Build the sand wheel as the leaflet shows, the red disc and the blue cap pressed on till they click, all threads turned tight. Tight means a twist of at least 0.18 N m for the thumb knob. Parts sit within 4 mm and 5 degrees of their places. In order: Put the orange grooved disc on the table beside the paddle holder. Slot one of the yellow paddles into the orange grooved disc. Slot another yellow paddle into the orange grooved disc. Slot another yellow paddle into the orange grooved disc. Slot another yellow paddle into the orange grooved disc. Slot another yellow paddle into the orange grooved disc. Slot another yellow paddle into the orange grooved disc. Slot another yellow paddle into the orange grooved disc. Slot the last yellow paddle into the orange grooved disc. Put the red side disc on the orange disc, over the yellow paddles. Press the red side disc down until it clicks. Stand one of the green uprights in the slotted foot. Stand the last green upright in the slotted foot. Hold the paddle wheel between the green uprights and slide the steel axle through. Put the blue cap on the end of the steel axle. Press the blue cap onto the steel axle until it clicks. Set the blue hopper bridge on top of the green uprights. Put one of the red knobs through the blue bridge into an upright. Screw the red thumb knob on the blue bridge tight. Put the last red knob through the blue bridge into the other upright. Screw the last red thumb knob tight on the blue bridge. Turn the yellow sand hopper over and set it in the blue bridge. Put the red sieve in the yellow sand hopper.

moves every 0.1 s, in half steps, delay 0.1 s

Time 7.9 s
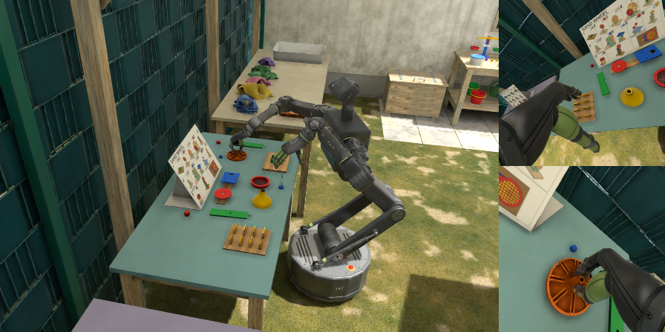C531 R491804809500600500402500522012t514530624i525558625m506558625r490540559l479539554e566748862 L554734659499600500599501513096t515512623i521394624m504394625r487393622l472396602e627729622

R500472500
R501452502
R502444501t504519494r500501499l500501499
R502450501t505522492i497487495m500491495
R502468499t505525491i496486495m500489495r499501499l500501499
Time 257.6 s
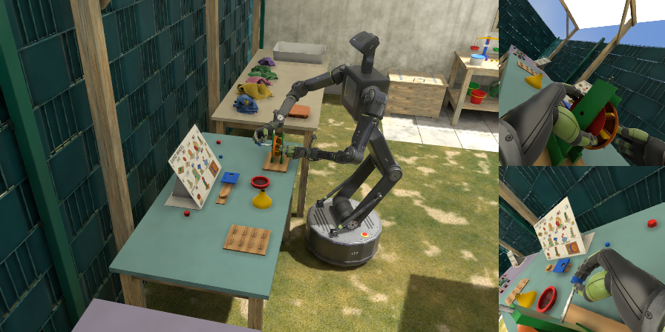C531 R525782799493533406401507510007t515534624i524556625m507557625r490543556l478542551e591738901 L557785789403493522517538591082t515503624i523405626m506405625r490457556l478458551e651773748

hold
hold
R504496501
R506496500
R506498500
R510498499499502498500t503514496m499492496 Lt505456496
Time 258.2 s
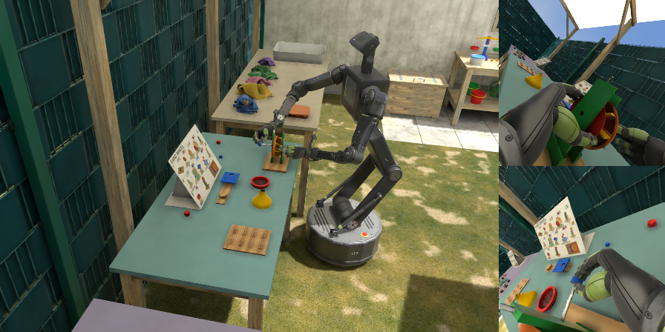C531 R526782799493533406401507510007t515534624i524556625m507557625r490543556l478542551e591737901 L557785789403493522517538591082t515503624i523405626m506405625r490457556l478458551e651773748

R512498499
R512496499500500500500
R510496499
R508496498
hold
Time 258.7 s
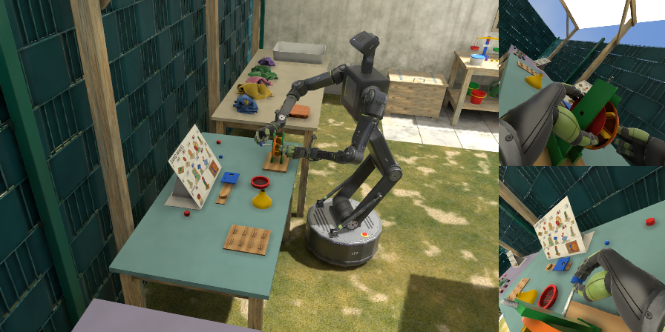C531 R528782799492533406401507511007t515534624i524556625m507557625r490543556l478542551e591737902 L557785789403493522517538591082t516503624i523405626m506405625r490457556l478458551e652773748

hold
R506498498
R510498499
R516498498 Lt502456496
R520496497
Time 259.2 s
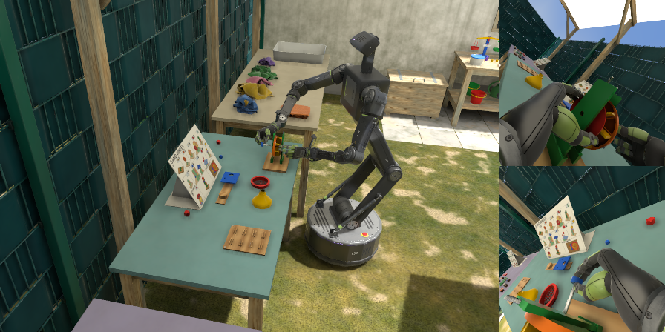C531 R529782799493533406401507510007t515534624i524556625m507557625r490543556l478542551e591736902 L557785789403493521517538591082t516503624i523405626m506405625r490457556l478458551e651773748

R524496496
R522496496
R517498495499498498500
R512496497
hold
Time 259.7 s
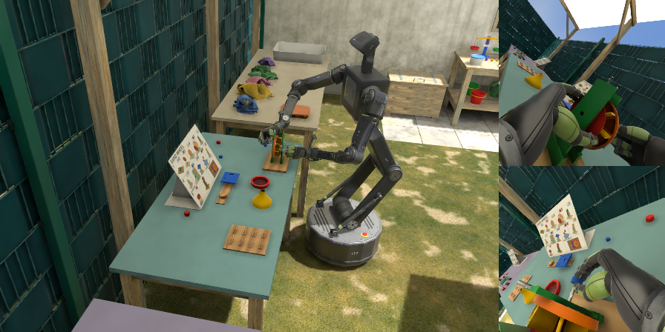C531 R534782798493533406401508510007t515534624i524556625m507557625r490543556l478542551e591736903 L557785789403493522517538591082t516503624i523405626m506405625r490457556l478458551e651773748

Lt501456496
hold
hold
hold
Rt502508498i499497499m499496498
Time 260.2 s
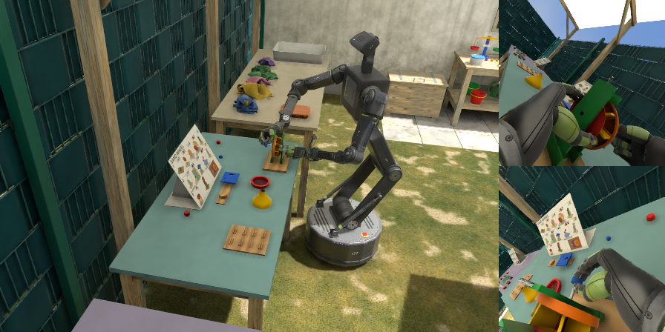C531 R535782797493533406401508510007t515534624i524556625m507557625r490543556l478542551e591736903 L557785789403493522517538591082t514503624i523405626m506405625r490457556l478458551e651773748

R500498500t500501500i500501500m500499500
Rt500498500i500502500m500502500
R500496500t500496500i500504500m500504500
Rt500496500i500504500m500504500
R501496502t500498500i500504500m500505500r500499501l500499501
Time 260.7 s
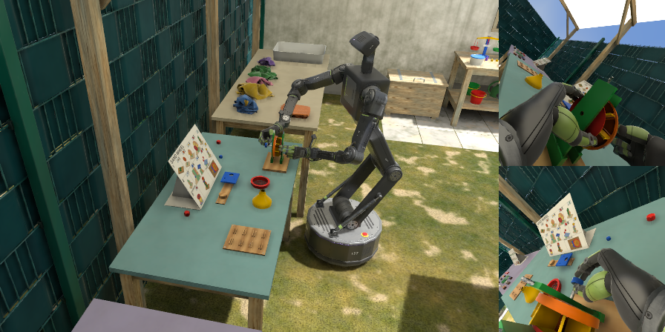C531 R534782797493532406401508510012t515531625i524558625m507559625r490543556l478542551e591736903 L557785789403493522517538591082t514503624i523405626m506405625r490457556l478458551e651773748

R505494509i500503500r500500503l500500503
R507490519t500501500r500499504l500499504
R507490525i500502500r500499503
R506490523t500506500i500496500m500495500r500498507l501498506
R499492513499496498500t500506500i500496500r500498506
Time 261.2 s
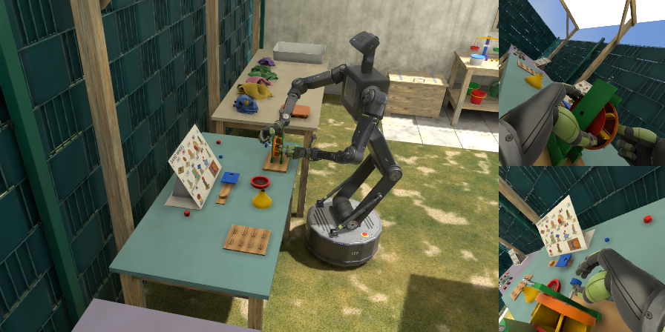C531 R535781801493533406401508510018t515530625i524563625m507564625r490542560l478541555e591734906 L557785789403493522517538591082t514503624i523405626m506405625r490457556l478458551e651773748

R490498503499490498500t500506500m500495500
R481500497499482496500t500505500i500496500m500495500
R476504496498476494500t500505500i500496500m500495500 Lt504456496
R474504497498474494500t500505500i500496500m499495500
R476508496500476494500t500505500i500496500m499495500
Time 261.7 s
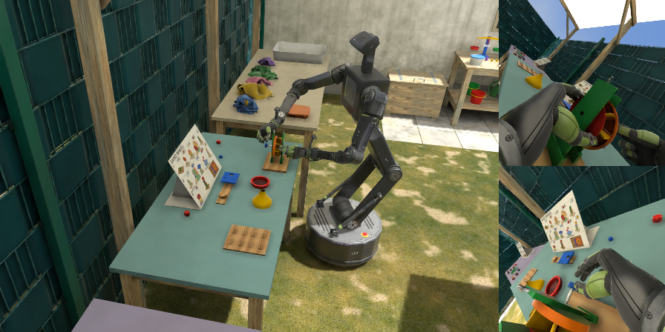C531 R531780801506532405401511497003t515538625i524557625m507556625r490540566l479539560e593738906 L557785789403493522517538591082t514503624i523405626m506405625r490457556l478458551e651773748

R483508492498482494500i500496500m500496500
R491506484499488496500i500496500
R497506480499494498500t501509497i499497499m500496498r500500499l500500499
R501502479t502521491i498492496m499490494r500500497l500500497
R502502485t501514495i498496498m499494497l501500497
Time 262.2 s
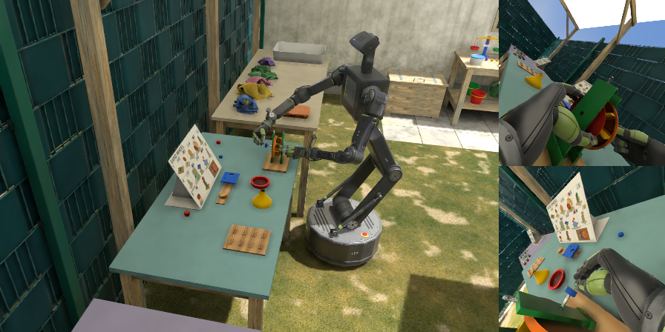C531 R527783799522530407403515482000t515542625i524552625m507551626r490540566l479539560e596747897 L557785789403493521517538591082t515503624i523405626m506405625r490457556l478458551e651773748

R502500491t500504499i500499500m499498499r500500497l501501497
R503500495r500500497l501501498
Rr500500497l500500498
Rt500504498i499499499m500498499r500501498l500500498
Rl500500499
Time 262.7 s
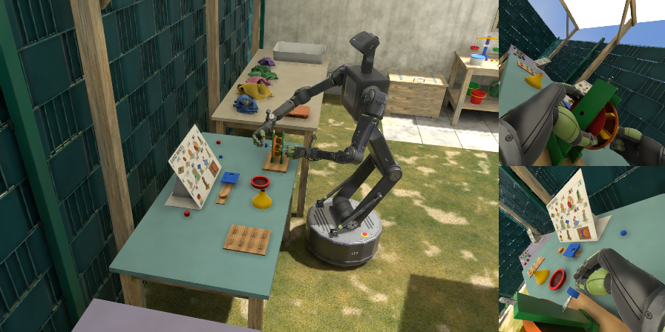C531 R527784796522530407403515482000t515544625i524552625m506551625r490540561l479540555e596747894 L557785789403493522517538591082t515503624i523405626m506405625r490457556l478458551e651773748

hold
hold
R506496500i500498500
R511496501 L502498501
R516496500r500501501
R522496498
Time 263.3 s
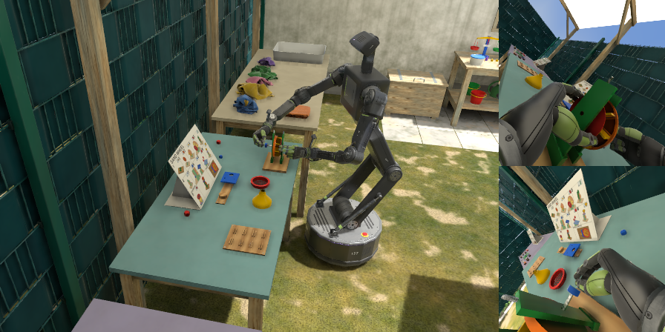C531 R528784796522530407403515482000t515544624i524553625m506551625r490541560l479540554e596747895 L557785789403493522517538591082t515503624i523405626m506405625r490457556l478458551e652773748

R524498498
R522498498500502500500
R520498497
R514496498
R512496497
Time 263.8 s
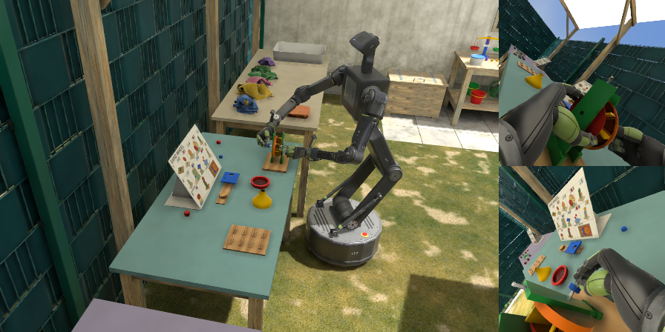C531 R534784795521530407403515483000t515544624i524553625m506551625r490542561l479540554e596746899 L557785789403493522517538591082t515503624i523405626m506405625r490457556l478458551e652773748

R512496497
Rt501504499
R506498500
hold
hold
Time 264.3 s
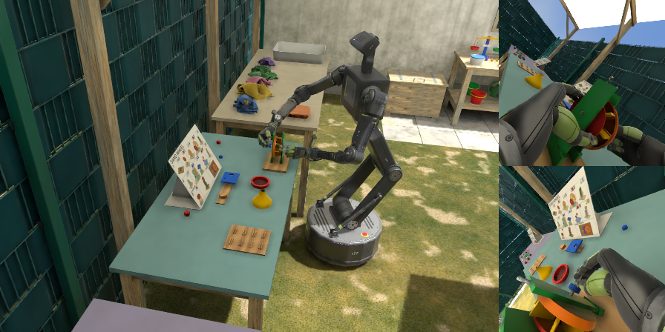C531 R535784795521530407403515483000t516543624i524553626m506551625r490542561l479540554e596746900 L557785789403493522517538591082t515503624i523405626m506405625r490457556l478458551e652773748

R502496499
hold
hold
hold
hold
hold
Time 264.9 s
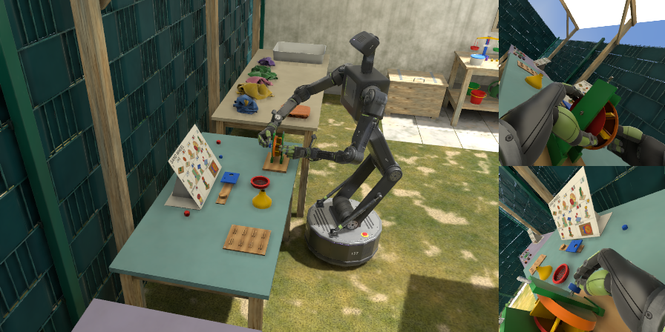C531 R535784795521530407403515483000t516543624i524553626m506551625r490542561l479540554e596746900 L557785789403493522517538591082t515503624i523405626m506405625r490457556l478458551e651773748

hold
hold
Rt500504499
hold
hold
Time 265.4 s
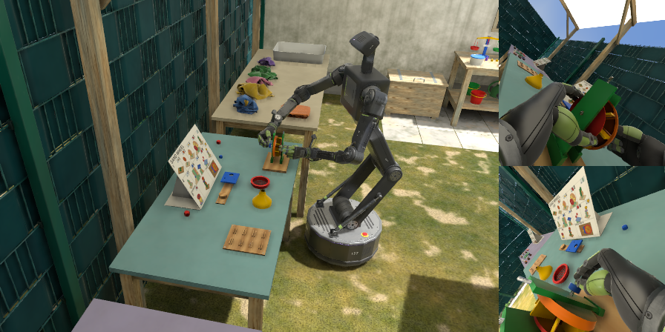C531 R535784795521530407403515483000t516543624i524553626m506551625r490542561l479540554e596746900 L557785789403493522517538591082t515503624i523405626m506405625r490457556l478458551e652773748

hold
hold
hold
hold
hold
